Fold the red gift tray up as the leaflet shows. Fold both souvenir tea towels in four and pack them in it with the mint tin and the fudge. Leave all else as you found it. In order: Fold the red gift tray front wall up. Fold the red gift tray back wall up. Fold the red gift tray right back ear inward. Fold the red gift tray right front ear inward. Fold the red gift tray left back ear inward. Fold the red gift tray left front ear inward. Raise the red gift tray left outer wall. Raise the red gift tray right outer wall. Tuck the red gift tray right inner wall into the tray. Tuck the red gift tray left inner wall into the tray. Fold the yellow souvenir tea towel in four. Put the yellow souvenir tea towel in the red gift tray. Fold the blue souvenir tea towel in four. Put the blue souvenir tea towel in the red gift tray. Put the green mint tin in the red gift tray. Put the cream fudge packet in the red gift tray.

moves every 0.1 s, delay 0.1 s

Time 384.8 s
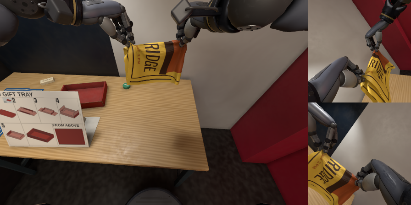C549 R522540349489588546477453585000t515538625i521552626m503551627r487547622l472549609e611508281 L481540348536588530433547443000t516460625i524447627m504448626r487453622l472451609e382542289 E500549

hold
hold
hold
hold
L500500500
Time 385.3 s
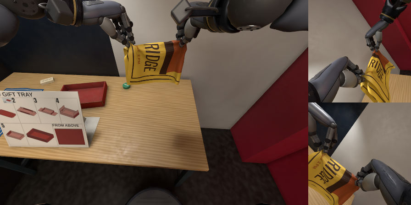C549 R522540349489588545477453585000t515538625i521552626m503551627r487547622l472549609e611508281 L481540348536588530433547442000t516460625i524447627m504448626r487453622l472451609e381542289 E500549

hold
hold
hold
hold
hold
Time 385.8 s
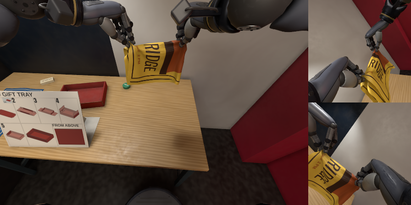C549 R522540349489588545477453585000t515538625i521552626m503551627r487547622l472549609e611508281 L481540348536588530433547442000t516460625i524447627m504448626r487453622l472451609e381542288 E500549

hold
hold
hold
hold
hold
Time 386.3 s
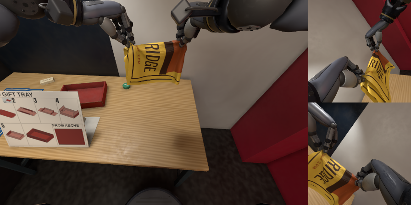C549 R522540349489588545477453585000t515538625i521552626m503551627r487547622l472549609e611508281 L481540348536588530433547442000t516460625i524447627m504448626r487453622l472451609e381542288 E500549

hold
hold
hold
B500500501
B500500506
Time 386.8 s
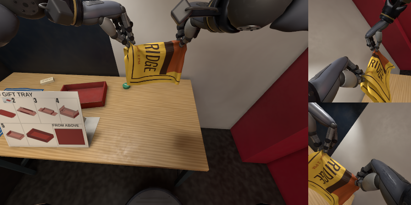C549 R522540349489588545477453585000t515538625i521552626m503551627r487547622l472549609e611508281 L481540348536588530433547442000t516460625i524447627m504448626r487453622l472451609e381542288 E500549

B500500513
B500500520
B500500527
L498500499 B500500535
R499500500 B500500541
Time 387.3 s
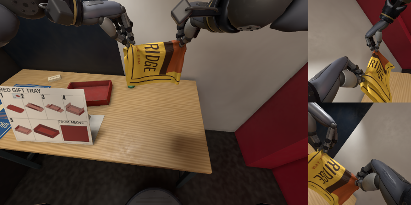C549 R522540349488588545477453585000t515538625i521552626m503551627r487547622l472549609e610508281 L481540348536588530433547442000t516460625i524447627m504448626r487453622l472451609e381542288 E500549

B500500547
L498499500 B500500553
B500500559
B500500564
B500500568
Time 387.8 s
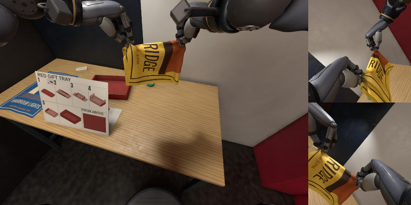C549 R522540349488588545477453585000t515538625i521553626m503551627r487547622l472549609e610508281 L481540347536588530433547442000t516460625i524447627m504448626r487453622l472451609e381542288 E500549

L499500499 B500500572
R499499500 B500500576
B500500579
B500500581
R500500499 B500500583
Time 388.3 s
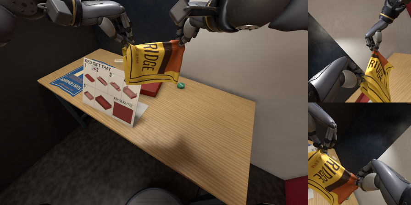C549 R521540349489588545477453585000t515538625i521553626m503551627r487547622l472549609e610508281 L481540347536588530433547442000t516460625i524447627m504448626r487453622l472451609e381542288 E500549

B500500585
B500500585
B500500584
B500500583
B500500582
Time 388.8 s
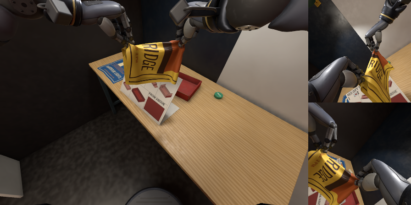C549 R521540349489588545477453585000t515538625i521553626m503551627r487547622l472549609e610508281 L481540347536588530433547442000t516460625i524447627m504448626r487453622l472451609e381542288 E500549

B500500580
B500500578
B500500574
B500500570
B500500565
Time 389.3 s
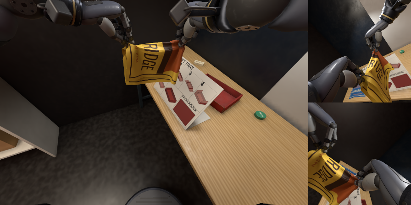C549 R521540349489588545477453585000t516538625i521553626m503551627r487547622l472549609e610508281 L481540347536588530433547442000t516460625i524447627m504448626r487453622l472451609e381542288 E500549

B500500560
B500500554
B500500549
R502500499 B500500543
B500500536
